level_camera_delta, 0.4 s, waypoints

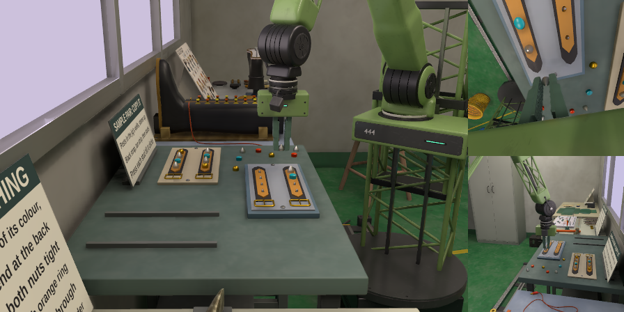R 108 327 1065, 0 100 1, -100 0 0, 13. Base. Camera 1181, 0 30 95, 100 0 0

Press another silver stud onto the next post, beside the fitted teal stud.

R512501402499500500487 B500500500
